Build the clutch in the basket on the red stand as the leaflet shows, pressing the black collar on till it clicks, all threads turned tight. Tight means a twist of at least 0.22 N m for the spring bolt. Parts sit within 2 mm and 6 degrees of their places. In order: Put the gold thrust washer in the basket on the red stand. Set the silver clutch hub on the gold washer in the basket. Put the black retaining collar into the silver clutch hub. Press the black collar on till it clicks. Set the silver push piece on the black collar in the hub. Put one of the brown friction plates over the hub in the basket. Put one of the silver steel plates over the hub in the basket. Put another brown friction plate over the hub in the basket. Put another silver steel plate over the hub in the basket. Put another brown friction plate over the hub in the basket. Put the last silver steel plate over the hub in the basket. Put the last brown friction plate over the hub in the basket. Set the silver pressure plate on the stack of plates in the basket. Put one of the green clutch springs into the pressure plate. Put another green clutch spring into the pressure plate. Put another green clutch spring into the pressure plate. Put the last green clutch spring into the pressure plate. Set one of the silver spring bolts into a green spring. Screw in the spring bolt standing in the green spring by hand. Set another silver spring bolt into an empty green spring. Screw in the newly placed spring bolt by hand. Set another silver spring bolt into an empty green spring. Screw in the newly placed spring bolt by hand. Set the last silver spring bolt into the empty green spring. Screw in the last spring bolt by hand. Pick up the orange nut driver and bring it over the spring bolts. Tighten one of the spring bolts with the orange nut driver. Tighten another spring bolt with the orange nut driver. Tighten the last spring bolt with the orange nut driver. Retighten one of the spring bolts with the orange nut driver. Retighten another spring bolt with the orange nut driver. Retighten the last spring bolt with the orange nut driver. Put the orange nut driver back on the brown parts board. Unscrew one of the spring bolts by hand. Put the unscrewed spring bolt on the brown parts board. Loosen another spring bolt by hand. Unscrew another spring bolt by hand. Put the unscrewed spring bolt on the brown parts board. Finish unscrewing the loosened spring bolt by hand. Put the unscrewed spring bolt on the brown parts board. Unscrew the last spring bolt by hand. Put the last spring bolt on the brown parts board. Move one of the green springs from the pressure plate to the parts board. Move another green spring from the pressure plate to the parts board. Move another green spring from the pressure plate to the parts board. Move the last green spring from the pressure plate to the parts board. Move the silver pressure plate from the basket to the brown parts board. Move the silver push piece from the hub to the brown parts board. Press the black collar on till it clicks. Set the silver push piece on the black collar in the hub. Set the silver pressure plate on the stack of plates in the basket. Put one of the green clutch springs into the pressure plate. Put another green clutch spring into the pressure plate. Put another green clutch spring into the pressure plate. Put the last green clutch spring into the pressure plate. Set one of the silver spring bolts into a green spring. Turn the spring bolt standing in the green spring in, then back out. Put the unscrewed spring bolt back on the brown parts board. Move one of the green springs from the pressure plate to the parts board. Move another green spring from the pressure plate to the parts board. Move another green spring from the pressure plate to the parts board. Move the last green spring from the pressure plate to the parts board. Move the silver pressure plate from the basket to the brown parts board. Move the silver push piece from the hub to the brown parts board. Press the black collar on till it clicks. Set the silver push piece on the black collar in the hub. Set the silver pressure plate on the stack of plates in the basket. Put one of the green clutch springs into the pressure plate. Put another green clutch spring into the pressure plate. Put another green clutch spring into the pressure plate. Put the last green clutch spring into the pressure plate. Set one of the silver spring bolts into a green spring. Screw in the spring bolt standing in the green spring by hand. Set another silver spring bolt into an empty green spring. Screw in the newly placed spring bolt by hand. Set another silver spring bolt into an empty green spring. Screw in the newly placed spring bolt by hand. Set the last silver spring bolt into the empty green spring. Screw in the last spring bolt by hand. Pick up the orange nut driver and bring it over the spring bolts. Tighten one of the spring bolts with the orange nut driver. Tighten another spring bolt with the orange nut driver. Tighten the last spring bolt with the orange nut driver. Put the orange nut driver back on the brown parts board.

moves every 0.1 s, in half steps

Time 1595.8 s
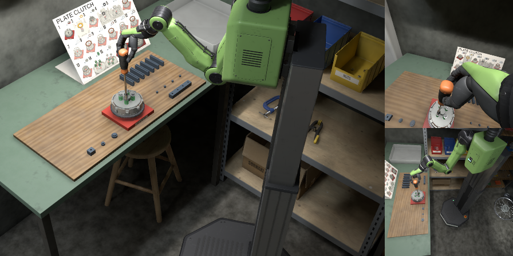C543 R452783652474593476433500574022t514527624i524565625m506562625r490544555e537787640

Rt505512497i498492498m500496498
Rt501504499i499497499m500499499
R500504502t500499500i500501500m500501500
Rt500498500i500502500m500502500
Rt500497500i500503500m500504500
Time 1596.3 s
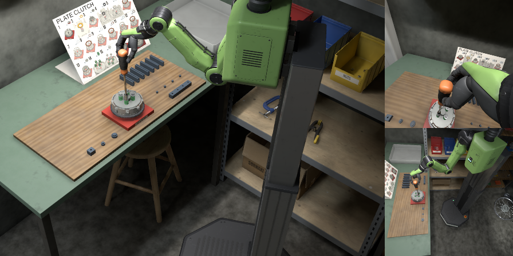C543 R452784652473593476433500574025t514525624i524567625m506563625r490544555e538787640

Rt500496500i500504500m500505500
Rt500489500i500511500m500513501r500498504
Rt501490500i500510500m500513500r500499505
Rt501493500m500510500r500499505
Rr500499506
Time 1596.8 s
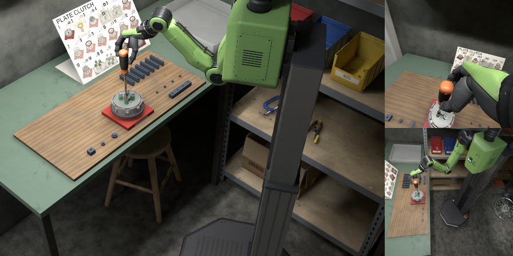C543 R452784652473593476433500574049t514514624i524578625m506578625r490542560e538787640

hold
Rr500498504
Rr500499502
R498500498502496498500
R498500498506492496500
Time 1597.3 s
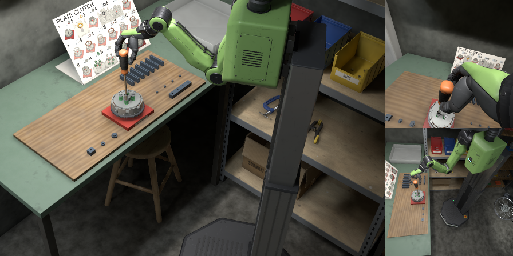C543 R452784652474594476433500574051t515514624i524579625m506580625r490540566e537787640

R496498496510486491500
R494496494511480489500
R492496494513476487500
R494498494513476487500
R496498496515474489500
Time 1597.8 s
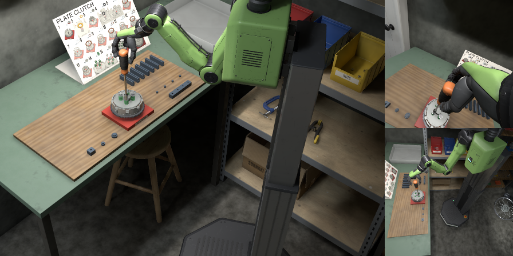C543 R451784652487598483421500561051t515514624i524579625m506580625r490540566e532785639

R498498496515474489500
R498498496516474491500
R498500496516474491500
R498500496516474491500
R498500496516474493500
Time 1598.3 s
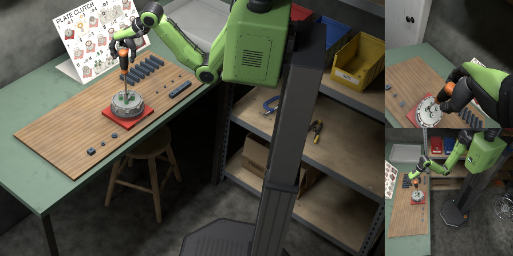C543 R451784651498600495409500541051t515514624i524579625m506580625r490540566e528784638

R498500496516474495500
R500500496516474495500
R500498496516474495500
R500498496516474497500
R500500496516474497500
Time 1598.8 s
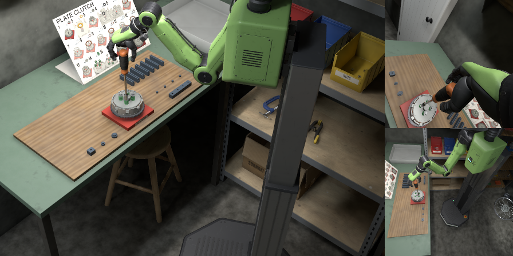C543 R450783651502600509402500519051t515514624i524579625m506580625r490540566e527784636

R500502496518474497500
R500500496518474499500
R502500496518474499500
R502500496518474501500
R502502496518474501500
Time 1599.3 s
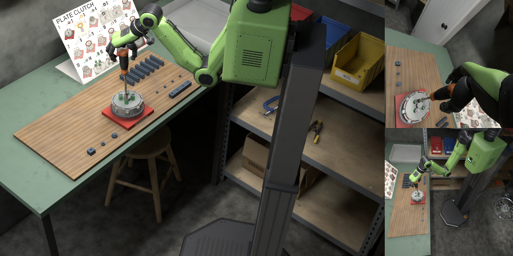C543 R450783651498597525400500495051t515514624i524579625m506580625r490540566e528785634

R502502496518474501500
R502502496518476503500
R502500496518476505500
R504502498520476505500
R504502498520478505500
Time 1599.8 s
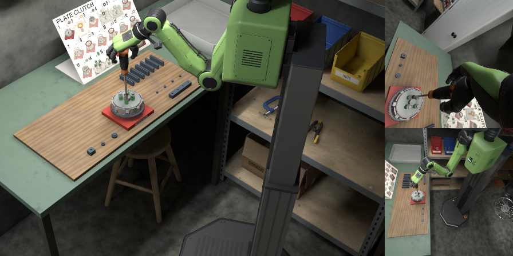C543 R451784651489591540404500473051t515514624i524579625m506580625r490540566e531786631

R504502498518480507500
R502500496514484505500
R500500498510488503500
hold
hold
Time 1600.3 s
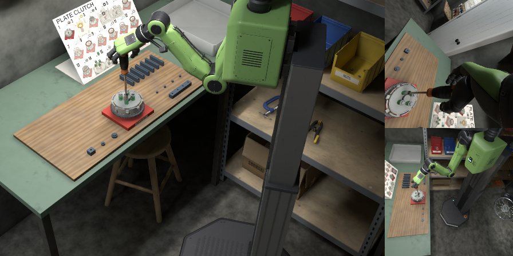C543 R451784650480585548408500461051t515514624i524579625m506580625r490540566e535788629

R500500500500500500500
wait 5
Rt500505500i500495500m500495500
hold
Rt500505500i500495500m500495500
Rt500504500i500495500m500495500
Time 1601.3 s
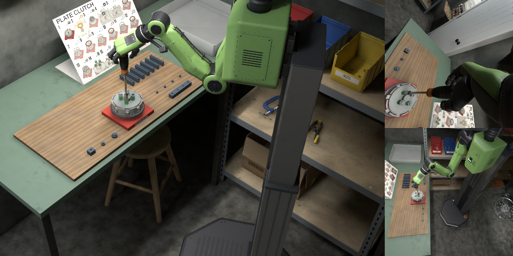C543 R451784651480585548408500461041t515518624i524574625m506575625r490540566e535788629

Rt500504500i500494500m500495500
Rt500504500i500494500m500495500
Rt500504500i500494500m500495500
Rt500505500i500494500m500495500
Rt500500499i499499500m500495500
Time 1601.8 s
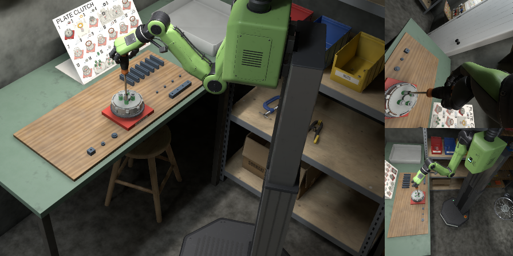C543 R451784651480585548408500461030t515522625i525567626m506567625r490540566e535788629

Rm500495500
Rt501510498i499494498m500498499
Rt502524495i499488497m500493497r500500498
Rt502528493i498486496m500491496r500500497
Rm500490496
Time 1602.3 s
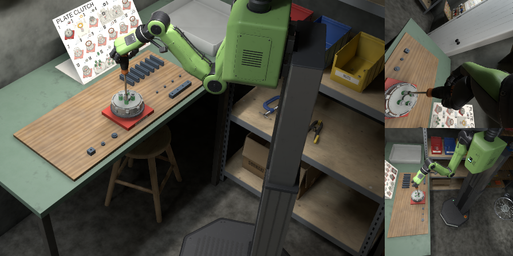C543 R451784650480585548408500461026t515524624i524567626m506565625r490540564e535788629

Rt502524493i498485496r500500497
Rr500500497
hold
Rr500500497
hold
Rr500501497
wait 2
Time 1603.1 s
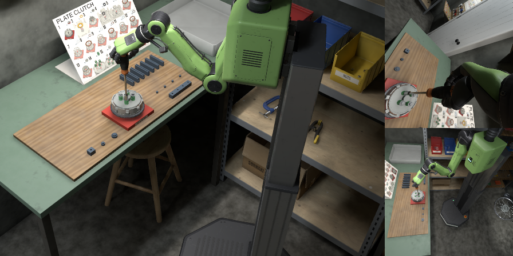C543 R451784650480585548408500461026t515524624i525566626m507565625r490542557e535788629

Rr500501499
R502500502
hold
Rt503524493r499501499
Rt503528491i497483495m499488495
Rt504531489i497482494m499487494
Rt503524493i497485496m499490496
R500500502498504498500
R498500502494508498500i497485495
R498500502490512497500
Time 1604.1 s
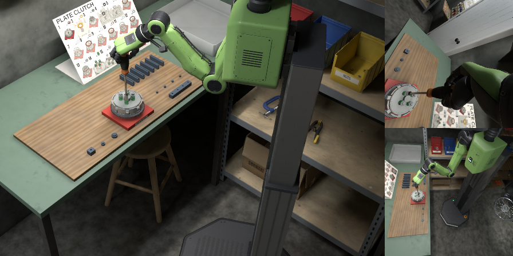C543 R451784650481587547407500463026t515524624i525566626m506564625r489543555e534788629

R498498502488514495500
R498498504486516495500
R496498504486516495500t504526492i497484495
R498498504486516495500t505529490i497483494m500489495
R498498504486518497500t507532488i496481493m500488494
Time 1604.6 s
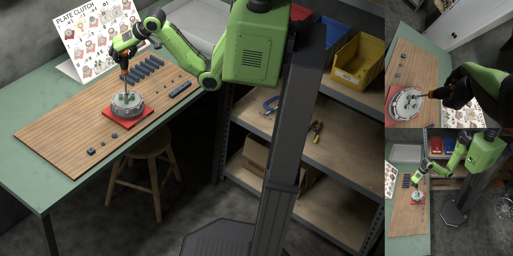C543 R450784650491592537403500476025t512525624i525566626m506564624r489543555e530786631

R500498504486518497500t508534487i496480493m500487494
R500498504488516497500
R500498502490514499500
R500498502494510500500
R500498502496508500500
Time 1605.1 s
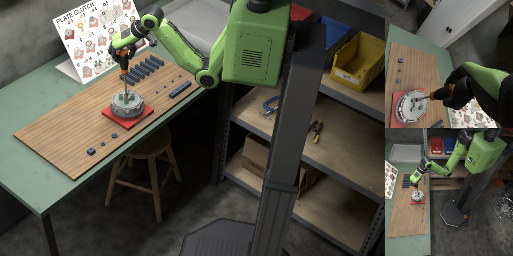C543 R450784651496596529401500488024t511525624i525565626m506563624r489543555e528785633

R500498502496506498500t511534487
R500498502496506498500
R500498502496508500500
R500498502496508500500
R500498502496508500500
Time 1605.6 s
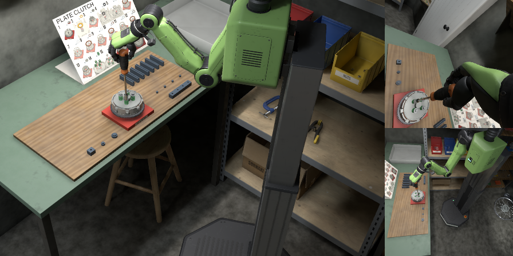C543 R450784651498597526400500494024t511525624i525565626m506563624r489543555e528785634

R500498500496508498500
R500500500500500500500t512534487i496480493m499488495
hold
hold
hold
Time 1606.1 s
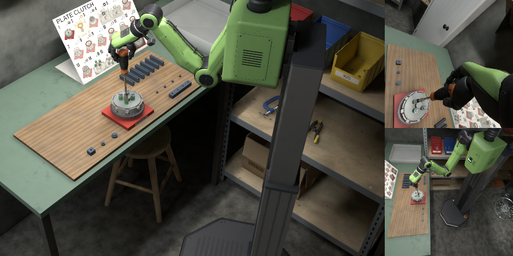C543 R450784651498597525400500494024t511525624i525566626m505563624r489543555e528785634

Rt513534486i496479492
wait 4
Rt514537484i496476491m500487495
Rt514540482i495475490m500485494
hold
Rt514540481i495474489
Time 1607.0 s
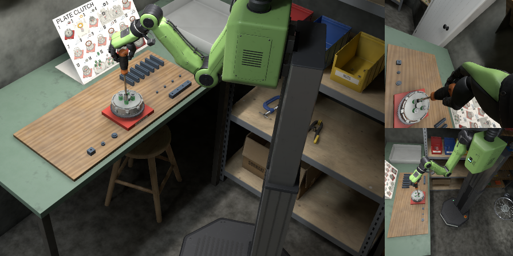C543 R450784651498597525400500494024t513526624i523567626m504562624r489543555e528785634

hold
hold
R500500502498504500500
R500500502494508500500
R500500502492512498500t511539482i493472488m500487494
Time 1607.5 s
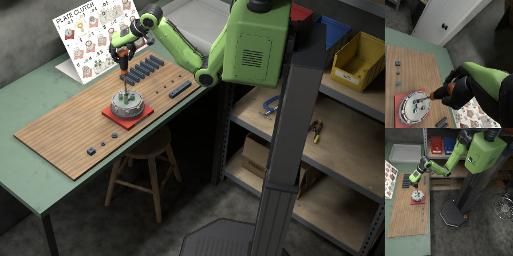C543 R450784651499597523400500497022t515527624i528566626m505561624r489543555e527785634

R500500502490514499500
R500500502490514501500
R500498502490514501500t510532487m501497499
R500498500490514501500t510528489i485475489m501500500
R498498500490514501500
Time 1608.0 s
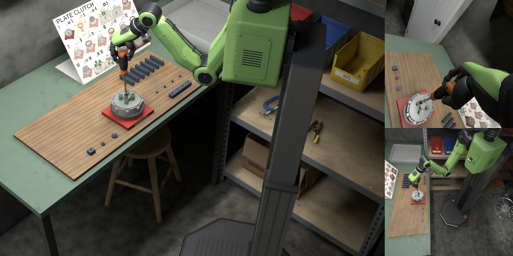C543 R450784651502599515400500510020t516528624i529568626m505559623r489543555e527784635

R500498500492514500500i488474489
R500498500492514500500t510531487i495472489m501497498
R500498500492514502500t511535485i496470488m500495498
R500498502492514502500t511538482i495468486m500493497
R500498502492514502500i499469487
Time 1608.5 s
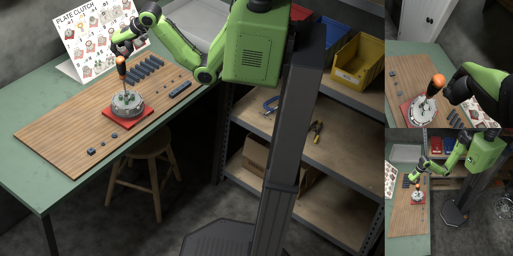C543 R450783651502600507402500521000t526548617i518552621m506554621r489543555e526784636

R500500502494510500500t496520490i502488496m500489495
R500500500496506500500t493514494
Rt486481511i505512506m501504505r501497511
R500500500t486483511i504508505m500506507
Rt485486509i503506504m500505506
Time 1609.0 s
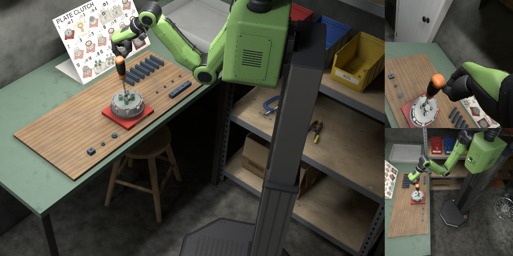C543 R450783651501600505403500525000t530551619i522553624m506553624r490540565e526784637

Rt485490506i502502502m500498502
Rt485492505i502498501
Rt485491504
Rt486491502i500501500m500498499r500500499
Rt486493501i499501500m500498499r500500497
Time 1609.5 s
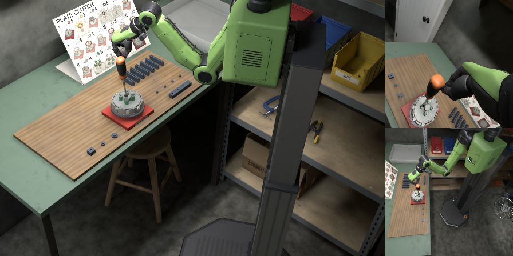C543 R450783651501600505403500525000t530549620i522552625m506550625r490540566e526784637

Rt486493502
Rt487493502i500502501r500500497
Rt488492502r500501498
Ri500503502r500501498
Rr500501498
R500498498
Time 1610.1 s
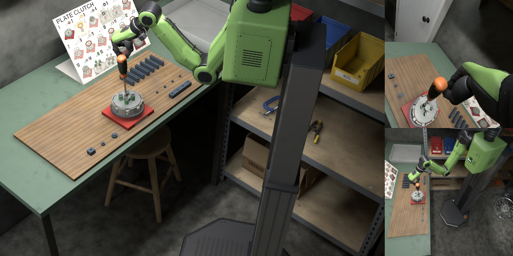C543 R450783651501600505403500525000t519542621i521556627m506549624r490541561e526784637

Rt497492502i501498500m500502501r500499505
Ri501498500
Ri501498500
Rt499498501i501498499
hold
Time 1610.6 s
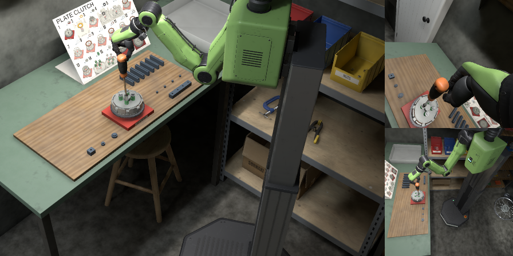C543 R450783651501600505403500525002t516535623i522553626m506550625r490540566e526784637

Rt499498501i501499500
Rt500505498i499495498m499496498r500500499
Rt500500499i500501500m500503499
Rt500488501i502520502m501519501
Rt499476502i501530502m501531502r500500501
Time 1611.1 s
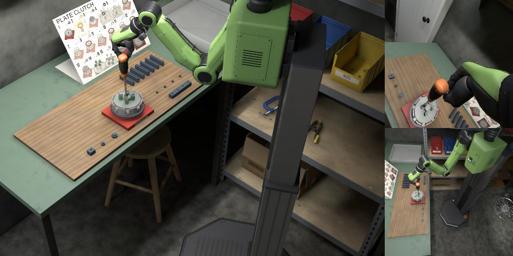C543 R450783651501600505403500525007t516533623i523556626m506555625r490540565e526784637

Ri500522500m500526501r500500501
Ri499514497m499515499
Rt500495500i500506498
hold
hold
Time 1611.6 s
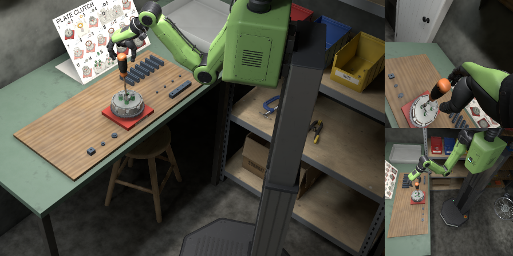C543 R450783651501600505403500525054t515512624i524581625m506581625r490540566e526784637

hold
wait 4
R500500498498504502500t500504500i500499500m500499500
R500500496494506502500t501513499i500495500m500495500r500500498
R502500494492510504500t500505500i500498500m500498500r500500499
R502500492490512505500t501513498i499493499m500494499r500501498
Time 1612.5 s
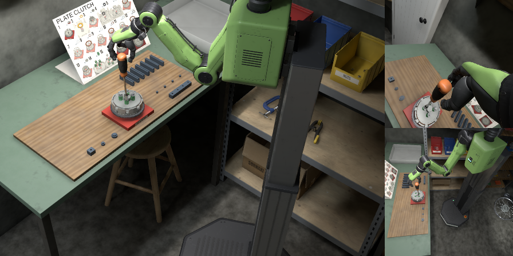C543 R450783650499600501405499530043t516520624i524578625m506578625r490540565e527784636

R502502492490514505500t499495500i500501500m501500500r500500501
R500502494490514505500
R500502494490514505500m500502501
R502500494490514505500
R502500494490512505500
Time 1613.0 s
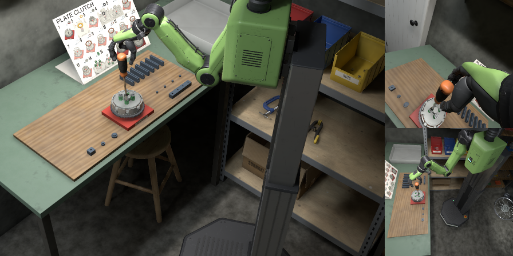C543 R450784648495599492409499542048t515516624i524579625m506578625r490540566e529785635

R502500494490512505500
R500500494490514505500
R500500494488514505500
R502500494488514505500
R502500494490512505500
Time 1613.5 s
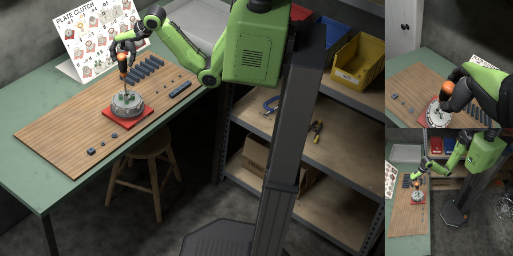C543 R450784646489598483415500552048t515515624i524579625m506578625r490540566e530786635

R502500496492510504500
R500500496494508502500
R500500498496504502500
R500500500498502500500
R500500500
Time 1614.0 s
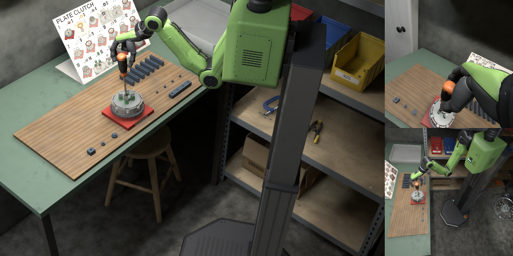C543 R450784645486597480417500556048t515515624i524579625m506578625r490540566e532786634

hold
hold
Rt500505500i500495500m500495500
hold
Rm500495500
Rt500504500i500496500m500495500
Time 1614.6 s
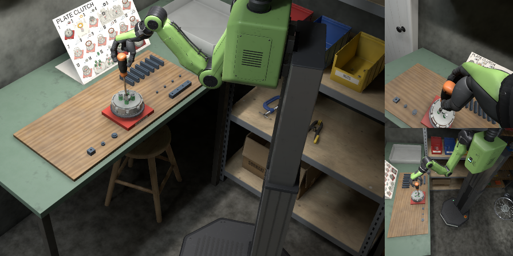C543 R450783645486597480417500556038t515520624i524574625m506573625r490540566e531786634

Ri500496500m500495500
Rt500503500i500496500m500495500
Rt500503500i500496500m500495500
Rt500503500i500496500m500495500
Rt500503500i500496500m500495500
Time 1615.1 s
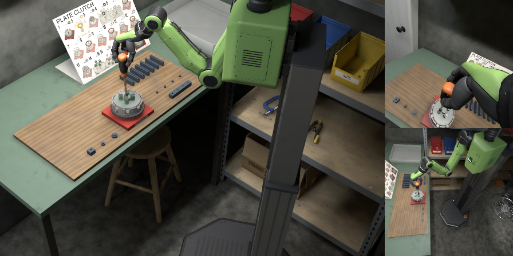C543 R450783645486597480417500556028t515524624i524567625m506566626r490540566e531786634

Rt500499500i500496500m500499499
Ri500496500m500500499
Rt500502500i500501500m500498499
Rt501516497i499496499m500492498r500500499
Rt503527492i498490496m500487495r500500497
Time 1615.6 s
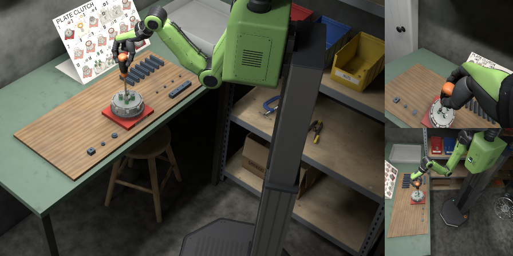C543 R450783645486597480417500556025t515525624i523566625m506564625r490540565e531786634

Rt503529490i498486495m499486494
Rt503528490i498486495m499485493r500500497
R500500504502500500500r500500497
R501500516504500498500m500484494
R501500524508500496500t503529490i499485496r500500497
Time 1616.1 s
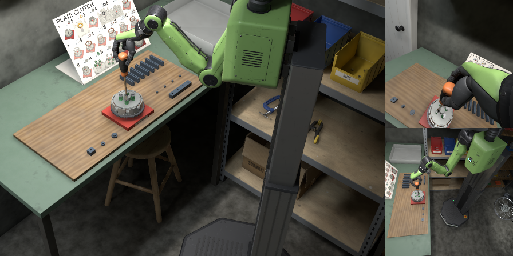C543 R450783647487598482417500556023t515526624i523565625m507564625r490540561e531786635

R502498528508500494500
R501500522506500496500t502530489i498485495m498483492r500501497
R499500512
R500500504t502531488i497484494r500501498
Rt503532488m500482491r500501499
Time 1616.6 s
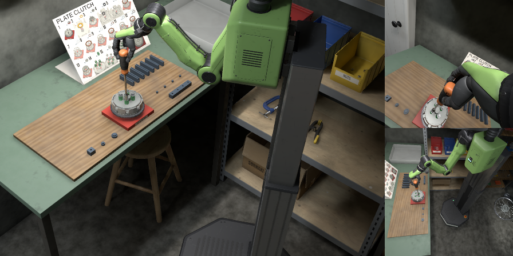C543 R451783651490598485417500556022t515527624i524565625m505563626r490541557e530785639

hold
Rr500501499
hold
hold
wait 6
Rt503538483i497480493m499479488r499501500
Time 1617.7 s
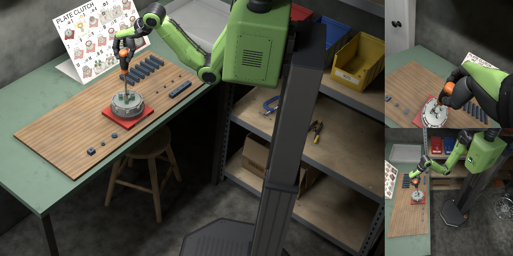C543 R451783651490598485417500556023t516526624i524565625m507563626r490542556e530785639

Rt503539482m499478487
R500500502498504500500t503540482
R502500504496506502500
R502502504494510504500i498479492m505481490
R502502504494512506500
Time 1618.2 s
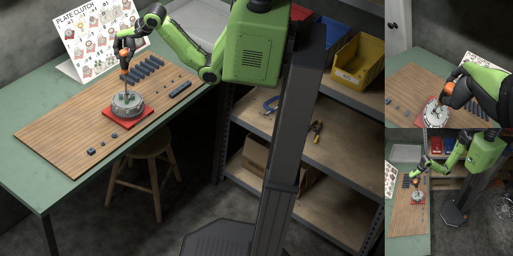C543 R451783651487598482421500561020t515527624i524565625m499560624r489543556e531785639

R502502502492512506500
R502502502492512506500
R502502502492512506500
R502502504492514506500
R502502504492514506500
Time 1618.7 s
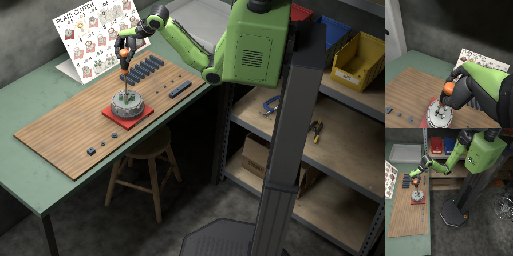C543 R451783651479595478428500569020t513527624i525564625m499561624r489543556e534786639

R502502502492512508500t504540482m506480490
R500502502492512508500
R500504502490512509500i496480492m506479489
R502504502490514509500
R502504502491512511500
